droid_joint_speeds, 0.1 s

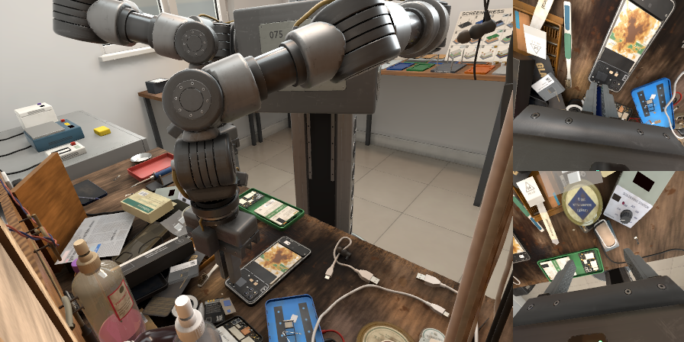R joints 109 19 -107 136 -70 5 49, 370 -140 92, 0 0 -100, -41 -91 0, 88. L joints 97 -11 -114 51 -74 21 142, 601 -9 43, 0 0 -100, 21 98 0, 8. Torso joints 617. Base. Camera 912 215 425, -80 -39 -47, -38 92 -11

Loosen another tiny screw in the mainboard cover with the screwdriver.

[0.00, 0.00, 0.00, 0.01, 0.00, 0.00, 0.01, 0.20, 0.06, 0.04, 0.07, 0.11, -0.05, -0.02, 0.05, 1.00, 0.000, 0.000, 0.000, 0.00]
